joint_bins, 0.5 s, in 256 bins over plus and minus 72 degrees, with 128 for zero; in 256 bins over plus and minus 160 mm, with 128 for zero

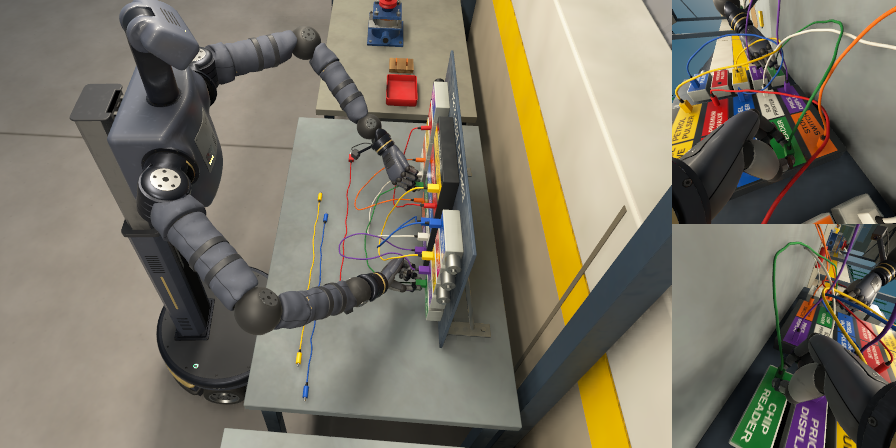R joints 71 49 -109 84 -84 -12 88, 661 -224 75, 90 -7 -44, 5 100 -6, 4, tips 17 34 124, 16 61 126, 6 45 63, -10 43 56, -22 42 51. L joints 88 33 -119 84 -13 -4 39, 684 80 144, 82 -4 -58, 7 100 3, 5, tips 15 -33 123, 16 -61 125, 6 -45 63, -10 -43 56, -22 -42 51. Torso joints 742. Base. Camera 435 -960 1260, 0 62 -78, 100 -1 0

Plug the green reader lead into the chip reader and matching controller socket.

128 128 128 128 128 128 128 0 128 128 128 128 128 128 128 128 128 128 128 128 128 128 128 128 127 128 126 128 129 128 0 129 125 125 129 132 125 128 128 128 128 128 128 128 128 128 128 128 128 128
